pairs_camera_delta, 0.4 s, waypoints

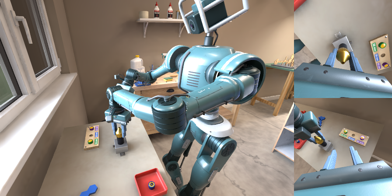R -172 37 814, -40 87 -28, -83 -22 51, 42. L -132 170 689, 1 91 41, -92 -15 35, 38. Base. Camera 526, -1 -91 -41

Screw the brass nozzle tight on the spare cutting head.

R: position x=+0 y=+0 z=+0 | L: position x=+1 y=+0 z=+1 rotation rx=+0.0 ry=+46.7 rz=+20.4 grip=-38 | base forward=+0 left=+0 turn_left=+0.0
